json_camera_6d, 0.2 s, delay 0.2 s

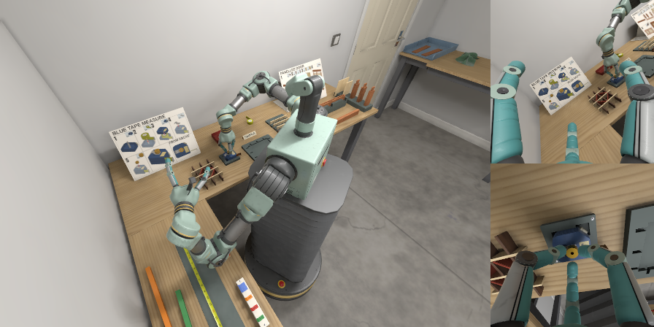R -100 -81 1333, 4 69 72, 99 9 -14, 22, tips 0 -19 146, 16 9 147, -17 10 146. L -220 39 807, -18 -66 73, 98 -18 8, 142, tips 0 82 147, 71 -41 147, -71 -41 147. Base. Camera 979, -3 -69 -73
{"right": {"position": [-0.100, -0.081, 1.333], "rotation": [0.166, -0.718, 0.676, 0.985, 0.095, -0.142], "gripper": 0.022, "thumb": [0.000, -0.019, 0.146], "index": [0.016, 0.009, 0.147], "middle": [-0.017, 0.010, 0.146]}, "left": {"position": [-0.220, 0.039, 0.807], "rotation": [-0.077, -0.729, -0.680, 0.981, -0.177, 0.078], "gripper": 0.142, "thumb": [0.000, 0.082, 0.147], "index": [0.071, -0.041, 0.147], "middle": [-0.071, -0.041, 0.147]}, "base": [0.000, 0.000, 0.000]}

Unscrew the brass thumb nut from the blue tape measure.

{"right": {"position": [-0.100, -0.080, 1.333], "rotation": [0.932, -0.284, 0.226, 0.362, 0.667, -0.651], "gripper": 0.023, "thumb": [0.000, -0.019, 0.146], "index": [0.017, 0.010, 0.147], "middle": [-0.017, 0.010, 0.146]}, "left": {"position": [-0.220, 0.039, 0.807], "rotation": [-0.076, -0.729, -0.680, 0.981, -0.176, 0.079], "gripper": 0.142, "thumb": [0.000, 0.082, 0.147], "index": [0.071, -0.041, 0.147], "middle": [-0.071, -0.041, 0.147]}, "base": [0.000, 0.000, 0.000]}
